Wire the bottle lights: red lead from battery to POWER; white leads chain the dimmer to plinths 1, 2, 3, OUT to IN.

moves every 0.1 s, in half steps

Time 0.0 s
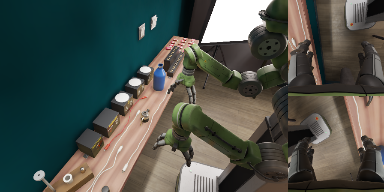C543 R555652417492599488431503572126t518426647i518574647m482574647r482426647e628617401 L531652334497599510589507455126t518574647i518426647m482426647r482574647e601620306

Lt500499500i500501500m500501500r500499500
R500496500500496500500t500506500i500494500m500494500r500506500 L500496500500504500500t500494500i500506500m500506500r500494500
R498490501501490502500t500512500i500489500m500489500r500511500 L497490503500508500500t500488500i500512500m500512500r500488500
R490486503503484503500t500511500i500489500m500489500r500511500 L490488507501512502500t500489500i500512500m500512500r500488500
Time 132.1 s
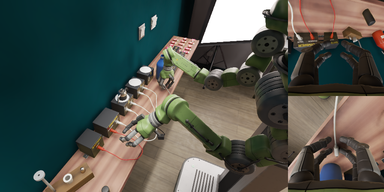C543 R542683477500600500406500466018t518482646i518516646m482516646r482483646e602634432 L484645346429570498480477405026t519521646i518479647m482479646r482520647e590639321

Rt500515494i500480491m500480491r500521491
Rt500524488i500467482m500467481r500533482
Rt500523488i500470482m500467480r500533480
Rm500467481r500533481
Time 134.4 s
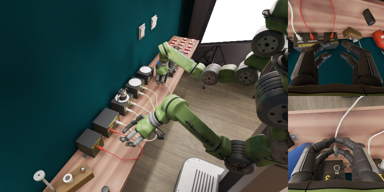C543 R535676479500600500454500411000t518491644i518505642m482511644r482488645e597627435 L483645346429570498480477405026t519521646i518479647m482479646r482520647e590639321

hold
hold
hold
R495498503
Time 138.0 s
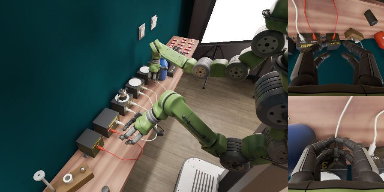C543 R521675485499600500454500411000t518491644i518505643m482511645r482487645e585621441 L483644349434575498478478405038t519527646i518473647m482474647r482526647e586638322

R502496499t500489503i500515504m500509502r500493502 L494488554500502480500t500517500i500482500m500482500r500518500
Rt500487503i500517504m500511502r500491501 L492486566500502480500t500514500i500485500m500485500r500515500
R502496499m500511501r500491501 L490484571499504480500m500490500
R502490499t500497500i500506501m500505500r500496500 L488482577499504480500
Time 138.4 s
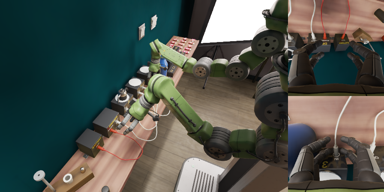C543 R521674485499600501454500411026t518479647i518521647m482521647r482479646e585621441 L481642364446584498473481406070t519543646i518457647m482458647r482542647e572632330

R504482498i500501500m500501500 L489482578499502480500
R504472498503502501500m500499500r500501500 L491482579500502480500
R505458497505506502500 L490482578500504482500
R509438496510508506500m500499500 L491482575501504484500
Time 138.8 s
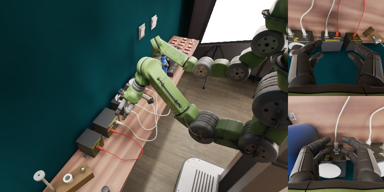C543 R522667485497600504452502412026t518479646i518521646m482521646r482479646e586620441 L479639381459591498469484406071t519543646i518456647m482457647r482543647e559623342

R514420496513512509500 L490480573501502484500
R525406497519518511500 L491482569501502484500
R537402498522522514500t500497500i500503500m500503500r500497500e535490472 L491482569501504484500e473478526
R545418496524522517500t500491500i500509500m500509500r500491500 L492484566502504486500
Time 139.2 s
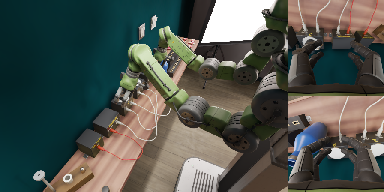C543 R527647486488597519440509420028t518478646i518522646m482522646r482478646e592619436 L477635397470595499466488407071t519543646i518456647m482457647r482543647e549613353

R546438494522520518500t500486500i500514500m500514500r500486500e525508482 L491482564499502485500e458444547
R546454494519520517500t500483500i500517500m500517500r500482500 L491486560499502485500e462444542
R546460494519520517500t500482500i500518500m500519500r500481500e544520468 L491488555502504486500e480474523
R546466494519518517500t500482500i500519500m500519500r500481500 L492490553503504488500e464462537
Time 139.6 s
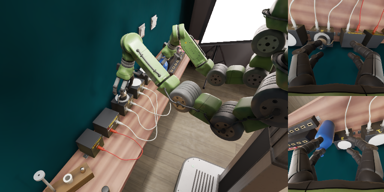C543 R537637485479591536428510432068t518457647i518541647m482541647r482458647e602624429 L475633411481598499463492407071t519543646i518456647m482457647r482543647e541602363

R543470493519518517500t500482500i500519500m500519500r500481500 L491488546501502488500e470452534
R539480493517516516500t500486500i500516500m500516500r500484500 L494490538501502488500
R533488495514514515500t500491500 L496494533502502490500
R528492498512512516500 L496496529502502490500
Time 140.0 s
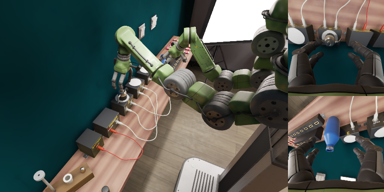C543 R544633485472583549419508441102t518441647i518559647m482559647r482441647e611630423 L474631419489599499461495408071t519543646i518456647m482457647r482543647e535592369

R524498500511512515500 L494498525502502490500
R515504504510510513500 L496498520501500493500
R509510509510508511500 L498500514502500495500
R505514511507506510500 L500502509502502495500
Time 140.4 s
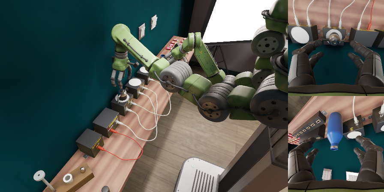C543 R547635487468576557415504448103t518440647i518560647m482560647r482440647e617635419 L473631424496600500461498408071t519543646i518456647m482457647r482543647e531587373

R504514509506506508500 L500502504502502495500
R502510508505504506500 L500500504500500496500
R498508505505502506500 L499500503500500496500
R498508505503502505500 L501500502
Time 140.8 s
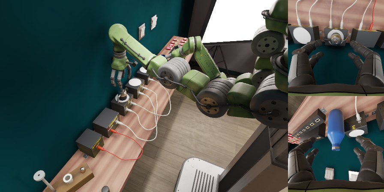C543 R547637489466572560413501450103t518440647i518560647m482560647r482440647e619638418 L472632426499600500460499408071t519543646i518456647m482457647r482543647e529584375

R498508505502502504500 L500500500
R500506504 L502500499502500499500
R499506503501502502500
R498504501501502502500 L503498496
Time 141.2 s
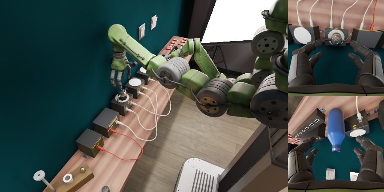C543 R546639490466571561413500451103t518440647i518560647m482560647r482440647e620639417 L472632426500600500460500408071t519543646i518456647m482457647r482543647e529583375

R500502500
hold
hold
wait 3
R501498497 L502498495
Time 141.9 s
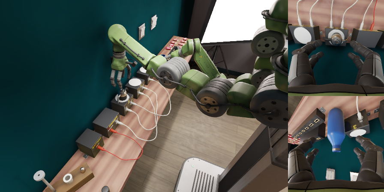C543 R546639490466571561413500451103t518440647i518560647m482560647r482440647e620640417 L472632426500600500460500408071t519543646i518456647m482457647r482543647e529583375

hold
hold
hold
R495510504501500502500 L502510495
R492522515 L502524495500502500500
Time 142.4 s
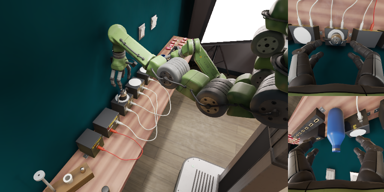C543 R545640491466571562413500451103t518440647i518560647m482560647r482440647e620640417 L472633426500600500460500408071t519543646i518456647m482457647r482543647e529584374

R486538527 L500540496
R481548534t500504500i500498500m500498500r500502500 L499550498t500497500i500503500m500503500r500497500
R479554539t500506500i500496500m500496500r500504500 L499556498t500495500i500505500m500505500r500495500
R479552539 L501554497t500495500
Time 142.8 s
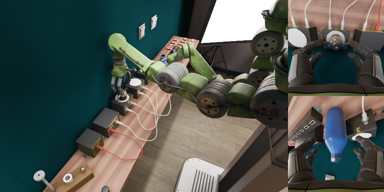C543 R541650498466571561413500451099t518443647i518558647m482558647r482441647e618642419 L472643426500600500459500409067t519541646i518458647m482458647r482541647e529589374

R482546533i500496500m500496500r500504500 L500548496t500495500i500505500m500505500r500495500
R484536527i500496500m500496500r500504500 L501538497t500496500i500505500m500505500r500495500
R488528521t500501500i500496500m500496500r500504500 L503528496t500493500i500510499m500510499r500490499
R492520515t500502500r500503500 L503520496t500498500i500502500m500502500r500498500
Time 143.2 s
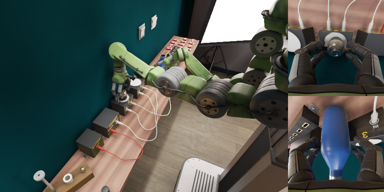C543 R537659505466571562413500451091t518446647i518553647m482554647r482446647e616643422 L471652426500600500459500409055t519535646i518465647m482465646r482535647e529594374

R496510506i500495500m500495500r500505500 L502512495t500494499i500509499m500509499r500491499
Rt500510500i500483500m500483500r500517500 Lt500502500i500498500m500498500r500503500
Rt501500500i500498500m500498500r500502500 L503498496
Rt500508500i500489500m500489500r500511500 Lt500498501i500502501m500502501r500498501
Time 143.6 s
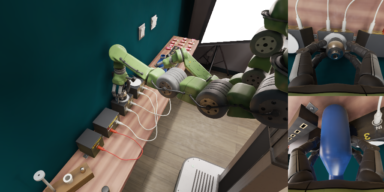C543 R537661506465571562413500451076t518452647i518544647m482544647r482455647e615643422 L471654425500600500459500409050t519534646i518468646m482468646r482533646e529594374

Rt500515499i500478497m500478497r500523497
Rt500529496i500461491m500461491r500540491 Lt500495500i500505500r500495500
Rt500529494i500459488m500459488r500543488 Lt500494500i500506500m500505500r500495500
Lt500494500i500506500m500506500r500494500
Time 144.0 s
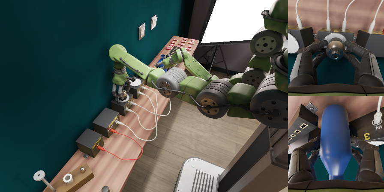C543 R537661506466571562413500451070t519456647i518542647m482542647r482456647e615643422 L471654426500600500459500409041t519529647i518472647m482472647r482528647e529594374

Lt500495500i500505500m500506500
Rt500527495 Lt500494500i500506500m500506500r500495500
Lt500494498i500509497m500508497r500492497
Lt500484494i500524491m500523491r500476491
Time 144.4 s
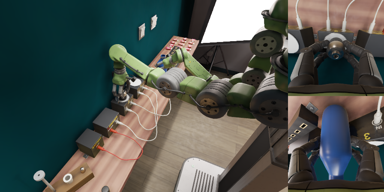C543 R537660506465571562413500451070t519456646i518542647m482542647r482457647e615643422 L471654426500600500459500409032t519524647i518476647m482476647r482524647e529594374

Lt500474488i500537482m500536482r500463482
Lt500472487i500539480m500539480r500461480
hold
Lt499474488i500538480m500537481
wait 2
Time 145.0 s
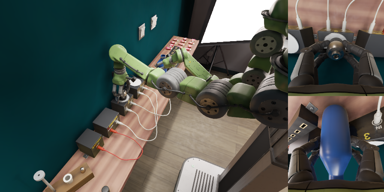C543 R537660506465571562413500451070t519456646i518542647m482542647r482457647e615643422 L471654426500600500459500409028t520522646i518478646m482478646r482523646e529594374

R501484497 L508486494500502500500
R501470497 L515478489
R500450496 L531478481
R501438488 L546484471
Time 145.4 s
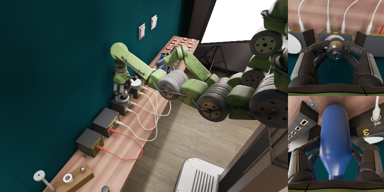C543 R537656506466571561413500451070t519456646i518542647m482542647r482457647e614642423 L474651424500600500458500409028t520522646i518478646m482478646r482523646e532598372

R495430476 L560490463
R489432459 L571496458
R480450439 L576502455
R475470423 L579506456
